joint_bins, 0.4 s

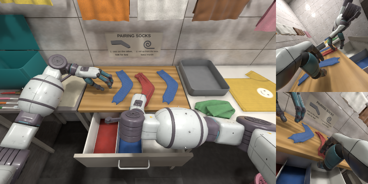R joints 74 30 -83 128 -6 -109 92, 590 -4 855, 34 -8 -94, 91 -25 35, 36, tips 21 30 154, 30 85 155, 6 86 154. L joints 56 33 -16 86 103 -87 -69, 708 187 901, 0 -50 -86, 0 86 -50, 36, tips 21 -30 154, 30 -86 155, 6 -86 155. Torso joints 454. Base. Head 0 48. Camera 208 0 1409, 67 0 -74, 0 -100 0

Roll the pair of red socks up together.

127 130 109 129 91 130 131 77 128 128 128 128 128 128 128 128 128 128 128 128 128 128 128 128 78 128 128 128 128 128 128 128 128 128 128 128 128 128 128 128
